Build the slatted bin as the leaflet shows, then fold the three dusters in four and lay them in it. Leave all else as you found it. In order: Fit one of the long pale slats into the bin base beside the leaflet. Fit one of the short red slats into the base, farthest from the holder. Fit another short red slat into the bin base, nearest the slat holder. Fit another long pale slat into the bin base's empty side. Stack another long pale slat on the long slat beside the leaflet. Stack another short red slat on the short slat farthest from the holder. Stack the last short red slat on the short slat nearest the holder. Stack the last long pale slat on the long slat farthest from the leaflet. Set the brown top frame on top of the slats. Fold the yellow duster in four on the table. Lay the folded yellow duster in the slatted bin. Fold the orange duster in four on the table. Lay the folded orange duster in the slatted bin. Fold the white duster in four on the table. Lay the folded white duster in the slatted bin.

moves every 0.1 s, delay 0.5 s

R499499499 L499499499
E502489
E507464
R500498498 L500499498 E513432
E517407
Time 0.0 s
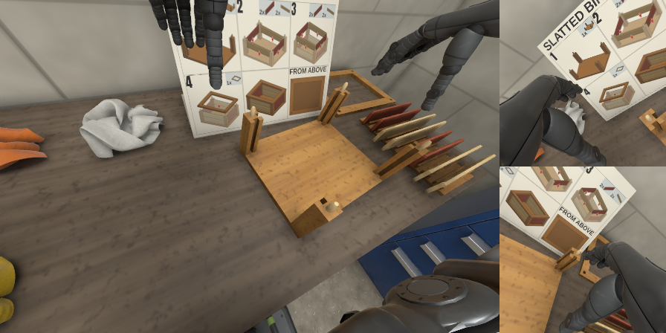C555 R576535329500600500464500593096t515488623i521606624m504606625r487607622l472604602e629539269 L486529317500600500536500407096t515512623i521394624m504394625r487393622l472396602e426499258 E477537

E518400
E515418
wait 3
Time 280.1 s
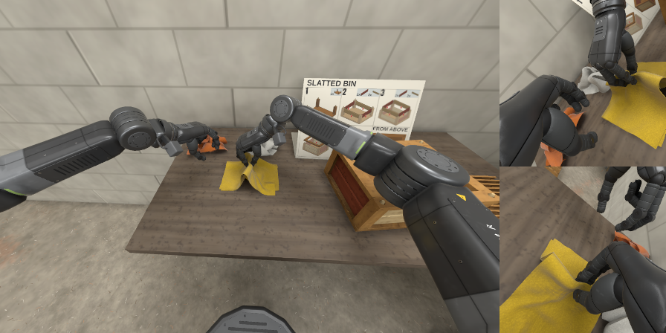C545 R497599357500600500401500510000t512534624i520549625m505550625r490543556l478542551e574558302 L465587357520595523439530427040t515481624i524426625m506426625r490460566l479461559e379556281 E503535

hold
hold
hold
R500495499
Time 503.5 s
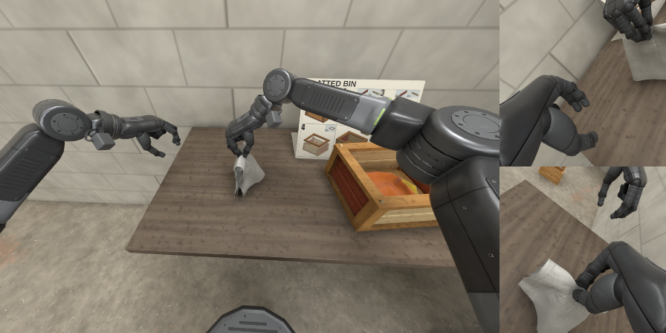C545 R491583351500600500400500509000t513535624i519548625m506548625r490543556l478541551e574539301 L436580354519595523438530427040t515481624i524426625m507426625r490459566l479461559e373575268 E503535

R502481498
R503481498
R502481498
R502483498
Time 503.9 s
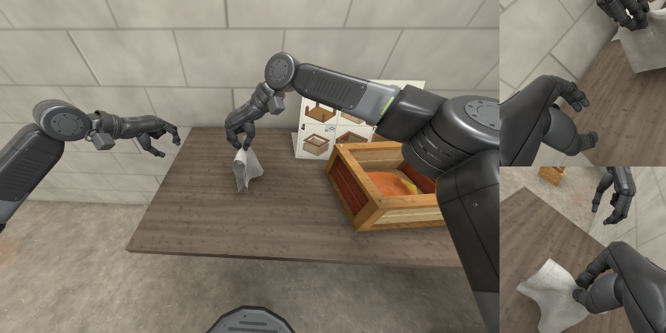C545 R491576350500600500400500509000t513535624i519548625m506548625r490543556l478541551e573536300 L436580354519595523438530427040t515481624i524426625m507426625r490459566l479461559e373575268 E503535

R502486498
R502491499e498493498
Re499495498
R501498499
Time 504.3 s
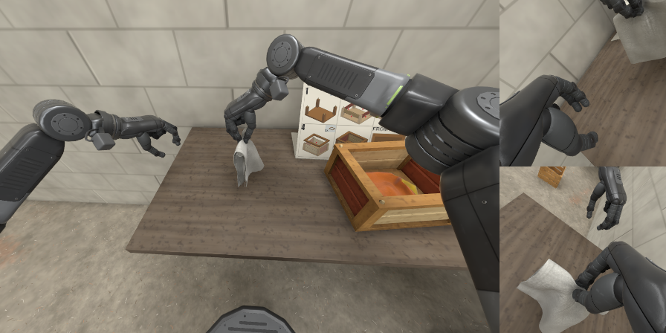C545 R492570350500600500400500509000t513535624i519548625m506548625r490543556l478541551e573534300 L436580354519595523438530427040t515481624i524426625m507426625r490459566l479461559e373575268 E503535

hold
hold
hold
hold
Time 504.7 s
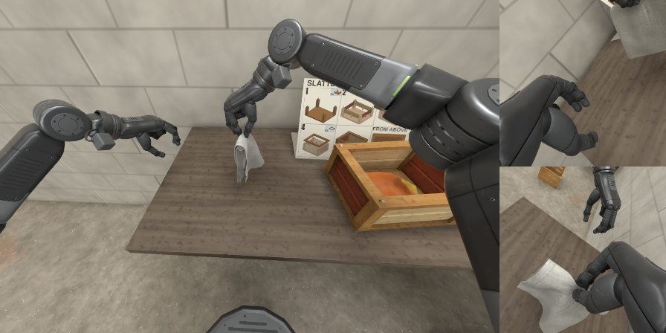C545 R492565350500600500400500509000t513535624i519548625m506548625r490543556l478541551e572530299 L436580354519595523438530427040t515481624i524426625m507426625r490459566l479461559e373575268 E503535

hold
hold
R502499498
hold
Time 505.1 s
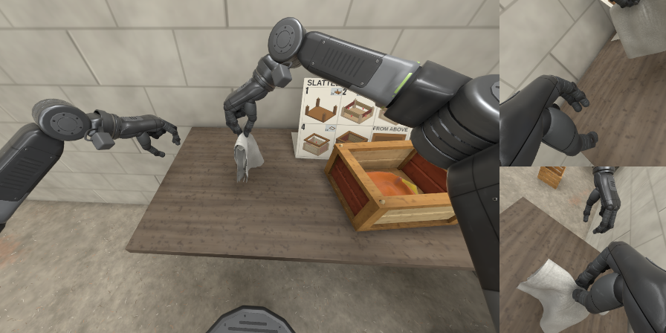C545 R492565350500600500400500509000t513535624i519548625m506548625r490543556l478541551e572530299 L436580354519595523438530427040t515481624i524426625m507426625r490459566l479461559e373575268 E503535

hold
hold
hold
hold
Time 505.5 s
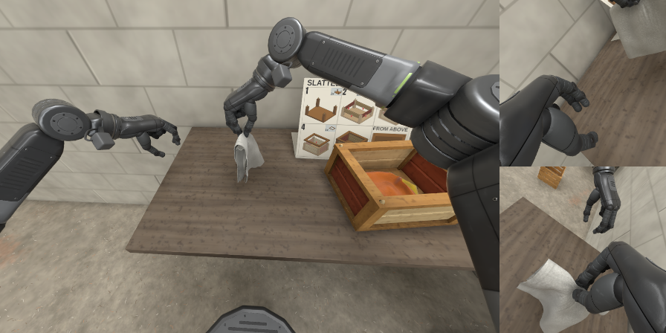C545 R492565350500600500400500509000t513535624i519548625m506548625r490543556l478541551e572530299 L436580354519595523438530427040t515481624i524426625m507426625r490459566l479461559e373575268 E503535

hold
hold
R502499499
R507499496501499500500
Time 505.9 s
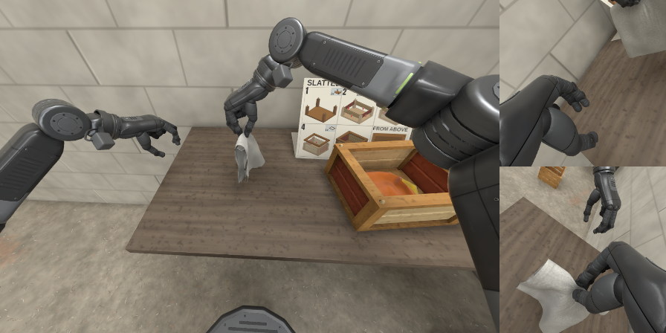C545 R492565350500600500400500509000t513535624i519548625m506548625r490543556l478541551e573530299 L436580354519595523438530427040t515481624i524426625m507426625r490459566l479461559e373575268 E503535

R515499493
R525499488500498500500
R532499486500497500500
R536499484500496500500
R536498484500496500500e530502488
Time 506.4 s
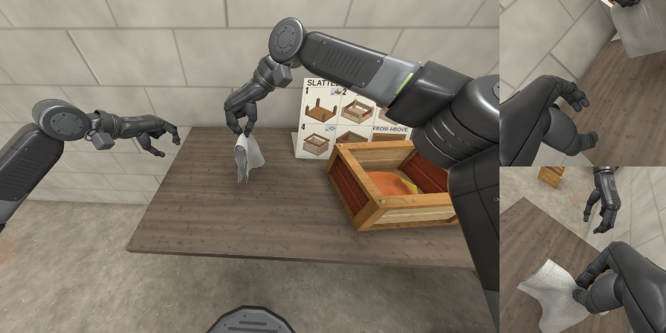C545 R492565350500600500400500509000t513535624i519548625m506548625r490543556l478541551e573530299 L436580354519595523438530427040t515481624i524426625m507426625r490459566l479461559e373575268 E503535

R535498484500496500500e529503487
R535499484500496500500e528503486
R535499484500496500500e528505485
R536499484499497500500e527505484
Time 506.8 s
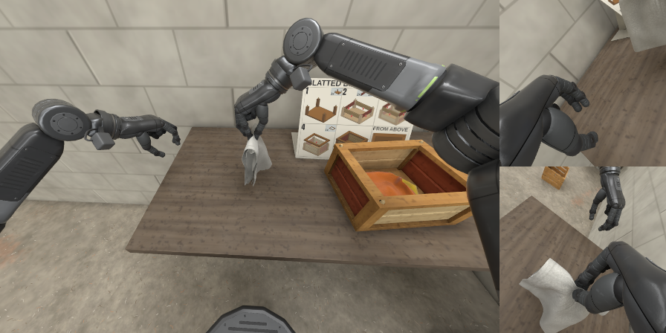C545 R502565345500600500400500505000t513535624i519548625m506548625r490543556l478541551e585532295 L436580354519595523438530427040t515481624i524426625m507426625r490459566l479461559e373575268 E503535

R536499484499497500500e525504484
R536499485500497500500
R534500487500497500500
R532500491500497500500
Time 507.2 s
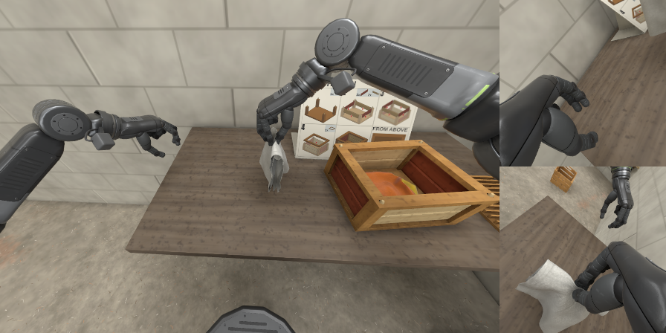C545 R516565339500600501400500500000t513535624i519548625m506548625r490543556l478541551e596533290 L435580354519595523438530427040t515481624i524426625m507426625r490459566l479461559e373575268 E503535

R530501495
R528501497
R527502499
R527502500e510502490
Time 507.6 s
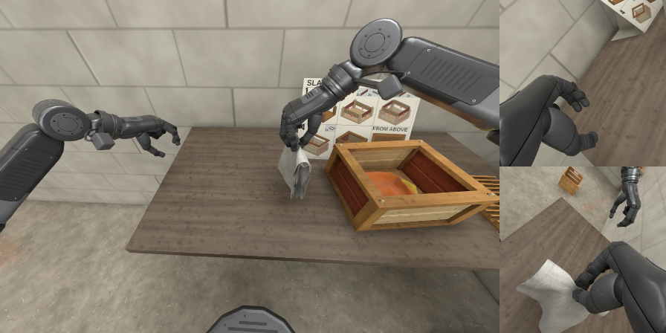C545 R530565334500600501400500496000t513535624i519548625m506548625r490543556l478541551e607535282 L435580354519595523438530427040t515481624i524426625m507426625r490459566l479461559e373575268 E503535

R527502501
R527501501
R527502501
R526502501
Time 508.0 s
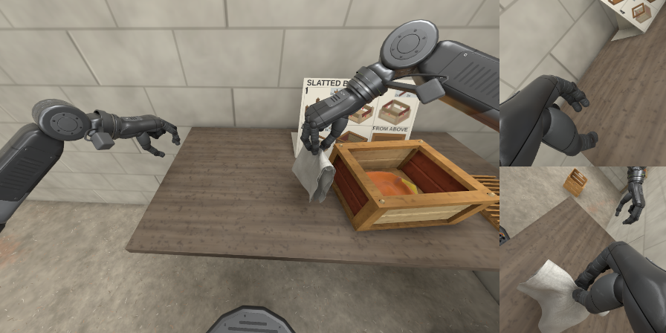C545 R541566332500600501400500494000t513535624i519548625m506548625r490543556l478541551e612538278 L435580354519595523438530427040t515481624i524426625m507426625r490459566l479461559e373575268 E503535

R527501501
R526501501500500499500
R527502501e506501492
R526502501e505500493
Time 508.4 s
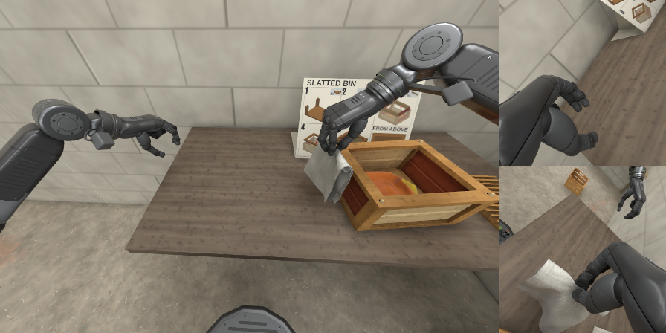C545 R551567332500600500400500494000t513535624i519548625m506548625r490543556l478541551e616539274 L435580354519595523438530427040t515481624i524426625m507426625r490459566l479461559e373575268 E503535

R526502501e505501493
R525503500
R524505501
R522505500
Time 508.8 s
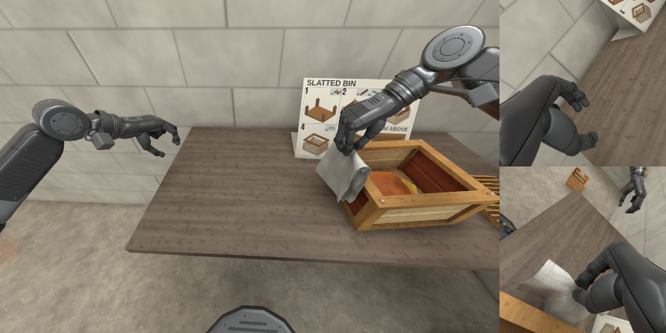C545 R562568333500600500400500494000t513535624i519548625m506548625r490543556l478541551e618540271 L435580354519595523438530427040t515481624i524426625m507426625r490459566l479461559e373575268 E503535

R522505501
R522505500
R521506501
R521507500500500499500
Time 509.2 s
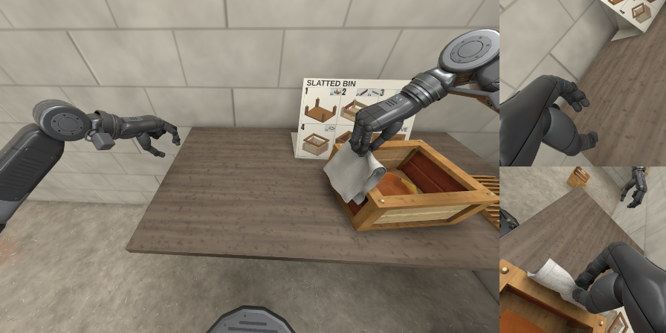C545 R572570334500600500400500494000t513535624i519548625m506548625r490543556l478541551e620541269 L435580354519595523438530427040t515481624i524426625m507426625r490459566l479461559e373575268 E503535

R520508500500500498500
R519510500500500497500
R517512500500500496500e501500498
R516514500501500495500e502500497
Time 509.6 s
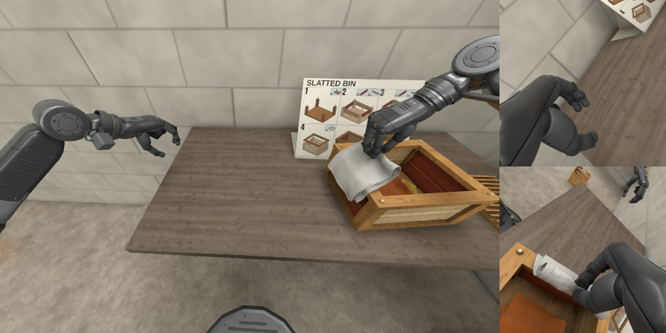C545 R581572334500600500400500494000t513535624i519548625m506548625r490543556l478541551e621543267 L435580354519595523438530427040t515481624i524426625m507426625r490459566l479461559e373575268 E503535

R515514500501500495500e502501497
R514515500501500495500
R512511501501500495500
R509509500500500496500
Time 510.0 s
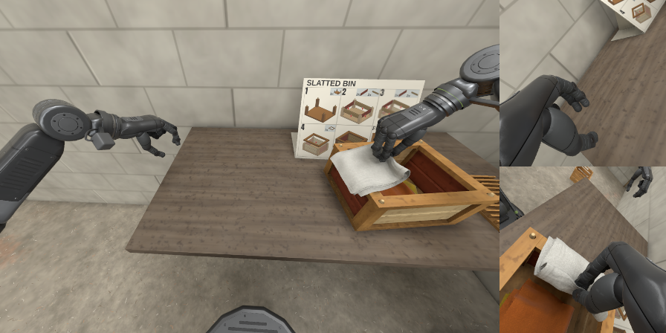C545 R589576335503600500400503494000t513535624i519548625m506548625r490543556l478541551e622544266 L435580354519595523438530427040t515481624i524426625m507426625r490459566l479461559e373575268 E503535

R504504499500500498500
hold
hold
hold
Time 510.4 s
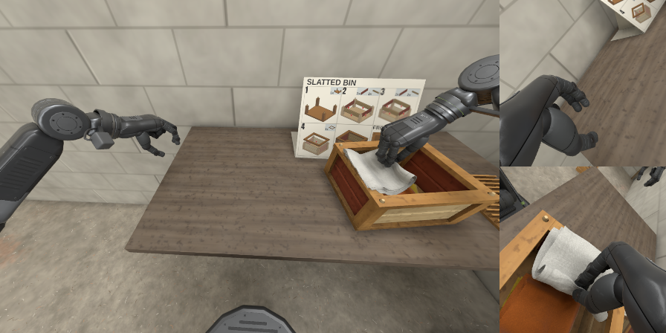C545 R595582335509600501401509494000t513535624i519548625m506548625r490543556l478541551e623545265 L435579354519595523438530427040t515481624i524426625m507426625r490459566l479461559e373574268 E503535

hold
R499498499
R498498499
hold
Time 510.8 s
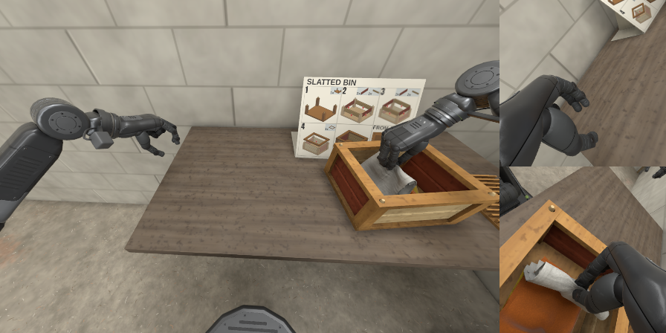C545 R597584335512599501401512494000t513535624i519548625m506548625r490543556l478541551e623545265 L435579354519595523438530427040t515481624i524426625m507426625r490459566l479461559e373574268 E503535

hold
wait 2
R502500500
R504501500
R506502499
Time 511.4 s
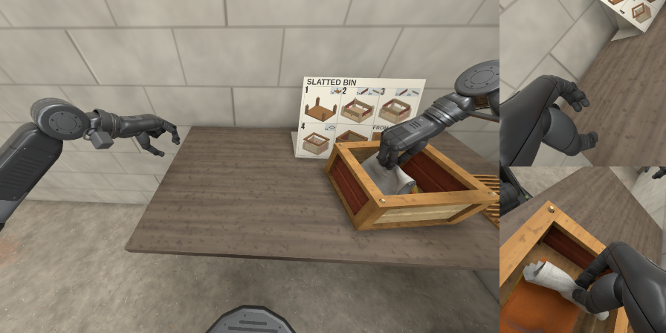C545 R596583335512599501401512494000t513535624i519548625m506548625r490543556l478541551e623545265 L435579354519595523438530427040t515481624i524426625m507426625r490459566l479461559e373574268 E503535

R506502499
R506502499
R505501500
R506501500
R505501499
R505502499
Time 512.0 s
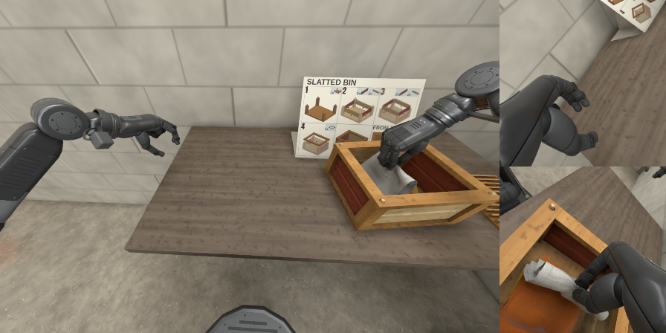C545 R598584335512599501401512494000t513535624i519548625m506548625r490543556l478541551e623545265 L435579354519595523438530427040t515481624i524426625m507426625r490459566l479461559e373574268 E503535

R506502499
R506502500
R506501500
R505501499
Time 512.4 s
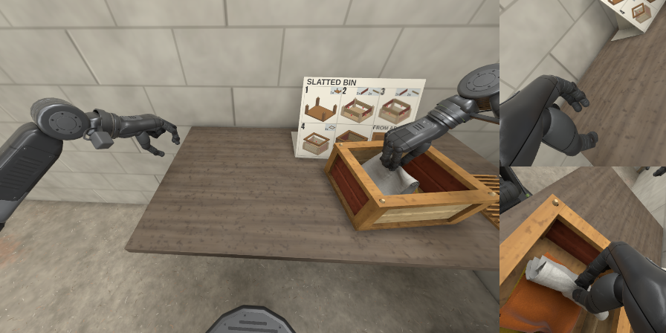C545 R600585336512599501401512494000t513535624i519548625m506548625r490543556l478541551e623546265 L435579354519595523438530427040t515481624i524426625m507426625r490459566l479461559e373574268 E503535

R505501499
R505502499
R505502500
R505502500
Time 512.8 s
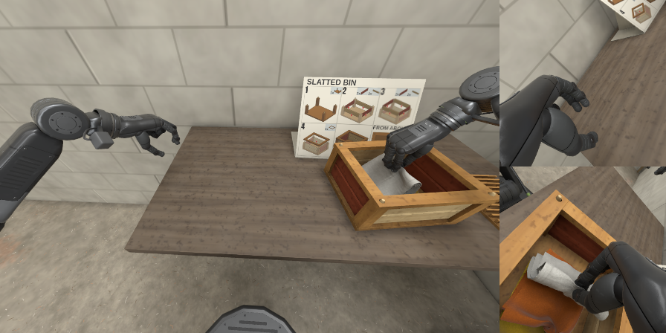C545 R602586336512599501401512494000t513535624i519548625m506548625r490543556l478541551e623546265 L435579354519595523438530427040t515481624i524426625m507426625r490459566l479461559e372574268 E503535

R505502500
R506502499
R506502499
R505502499
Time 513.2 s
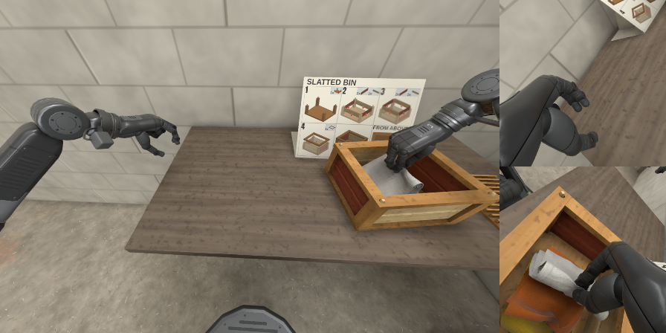C545 R605587336512599501401512494000t513535624i519548625m506548625r490543556l478541551e623547265 L435579354519595523438530427040t515481624i524426625m507426625r490459566l479461559e373574268 E503535

R505502500500500499500
R505502500
R505502500
R505502499
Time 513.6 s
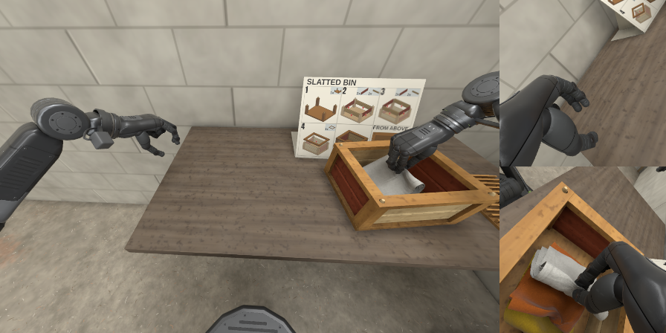C545 R607589336512599501401512494000t513535624i519548625m506548625r490543556l478541551e623547265 L435579354519595523438530427040t515481624i524426625m507426625r490459566l479461559e373574268 E503535

R505502499
R505502499
R505502500
R505502500
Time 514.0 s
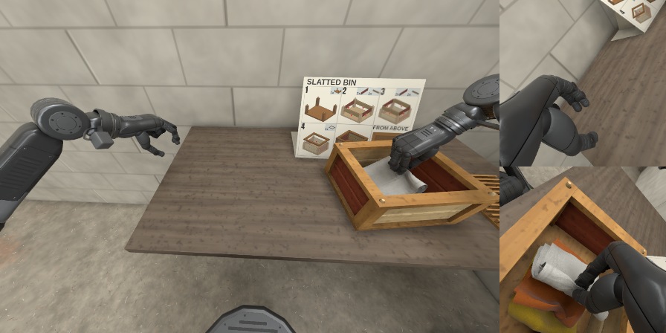C545 R609590336513599501401513494000t513535624i519548625m506548625r490543556l478541551e623548266 L435579354519595523438530427040t515481624i524426625m507426625r490459566l479461559e372574268 E503535

R505502500
R505502499500500499500
R505502499
R505502499e499497501
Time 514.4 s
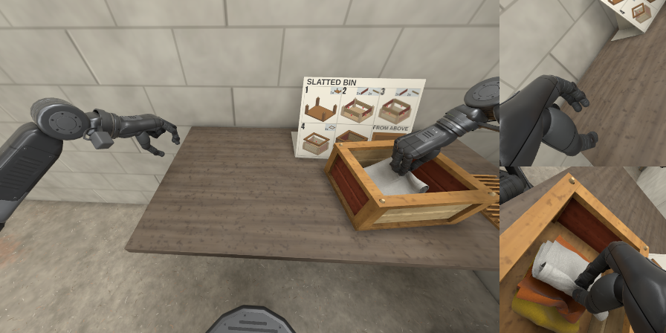C545 R611591336513599501401513494000t513535624i519548625m506548625r490543556l478541551e623548266 L435579354519595523438530427040t515481624i524426625m507426625r490459566l479461559e372574268 E503535

R505502500
R504501500500500499500
R504502500
R504502500
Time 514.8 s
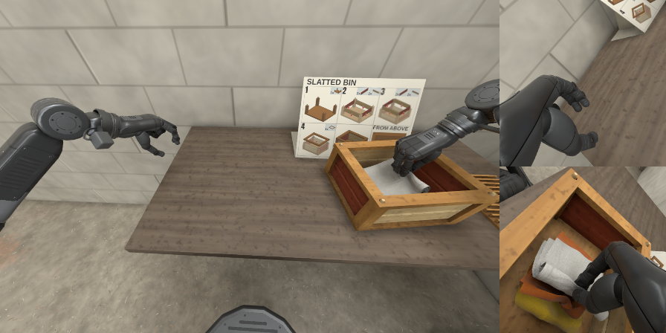C545 R613593337513599501401513494000t513535624i519548625m506548625r490543556l478541551e623549266 L435579354519595523438530427040t515481624i524426625m507426625r490459566l479461559e372574268 E503535

R505503500
R505503499
R505502499500500499500
R504502500
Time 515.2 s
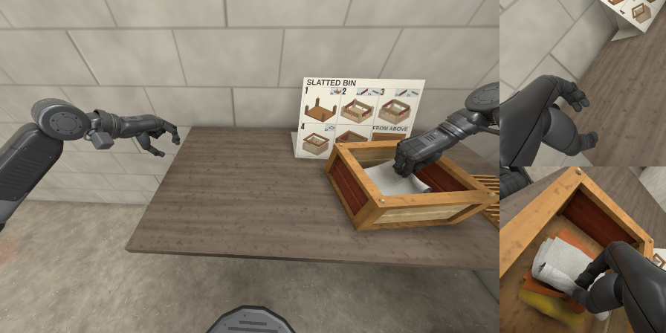C545 R615594337514599501401514494000t513535624i519548625m506548625r490543556l478541551e622548267 L435579354519595523438530427040t515481624i524426625m507426625r490459566l479461559e372574268 E503535

R504502500
R505503499
R505502499
R505503499
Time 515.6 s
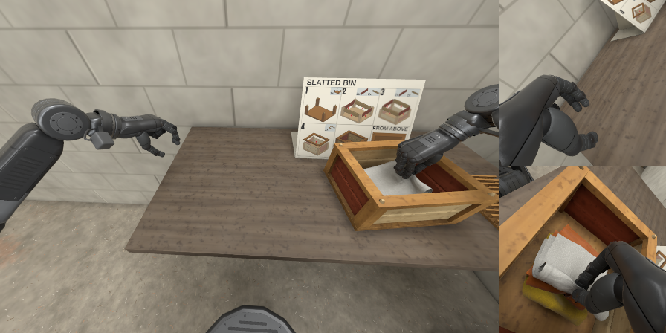C545 R617596337514599501401514494000t513535624i519548625m506548625r490543556l478541551e622549267 L435579354519595523438530427040t515481624i524426625m507426625r490459566l479461559e372574268 E503535

R504503500
R504503499
R503501499
hold
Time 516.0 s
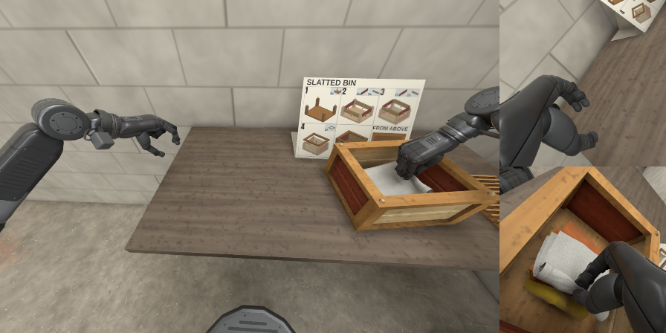C545 R619597337515599501401515494000t513535624i519548625m506548625r490543556l478541551e622549268 L435579354519595523438530427040t515481624i524426625m507426625r490459566l479461559e373574268 E503535

hold
hold
R501498500
R503497500501500500500t503519493i502492497m499496497r500499502l500500501
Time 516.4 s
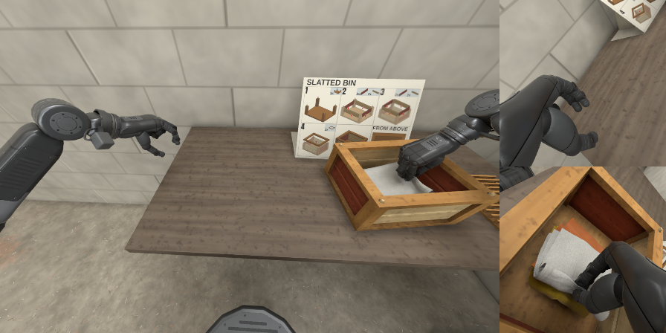C545 R621599337515599501401515494000t513535624i519548625m506548625r490543556l478541551e621550268 L435579354519595523438530427040t515481624i524426625m507426625r490459566l479461559e372574268 E503535

R505495500t502504498i504505500m500509500r500498506l500499503
R505495499t501493500i504516501m500517500r500497506l501498507
R504496499t501490501i502518500m500518501r500499507l500499504
Rt500489501i501515499m500512501
R501497499500500499500t500495500i500506499r500501503l500500502
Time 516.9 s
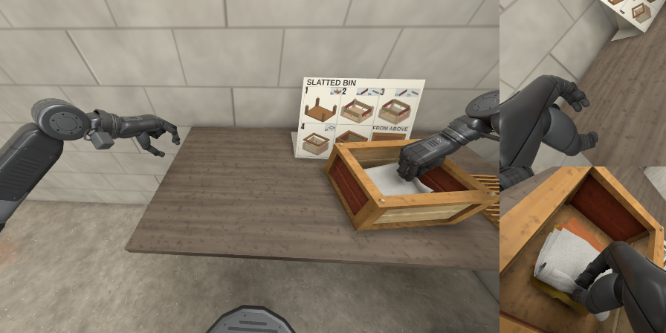C545 R622599337515599501401515494000t514535624i519548625m506548625r490543556l478541551e621550269 L435579354519595523438530427040t515481624i524426625m507426625r490459566l479461559e372574268 E503535

R502495499t500499500i500501500m500501500r500500502
R504492499500500498500
R505490500500500498500l500500501
R504487500500500498500
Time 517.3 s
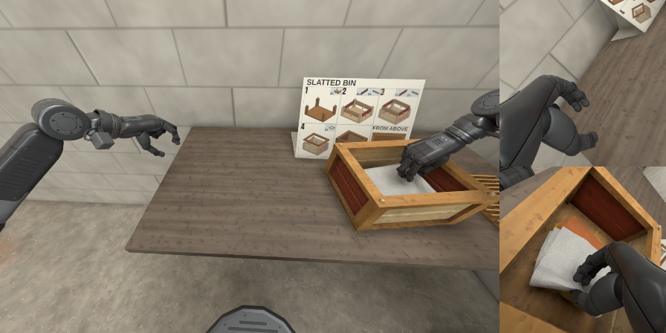C545 R624598338515599501401515494021t515529624i523564626m506565625r490540564l478540557e621550269 L435579354519595523438530427040t515481624i524426625m507426625r490459566l479461559e372574268 E503535

R503486499
R501485498l501499501
R499484499
R496480499
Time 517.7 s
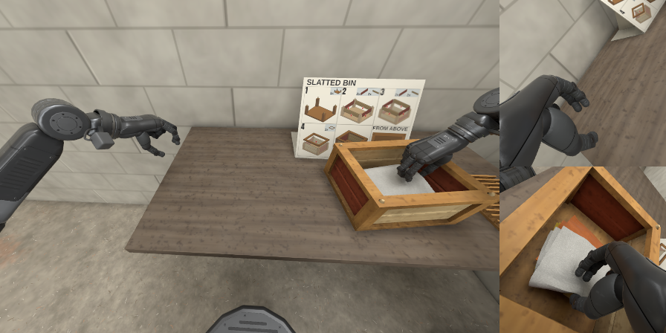C545 R625596338516599501402517494027t515526624i524567625m506568625r490540566l478540558e620548270 L435579354519595523438530427040t515481624i524426625m507426625r490459566l479461559e372574268 E503535

R494476499500500501500
R492473498
R489472498500501502500t500497500i500503500m500502500e497487501
R486474499500504503500t500493500i500507500m500507500
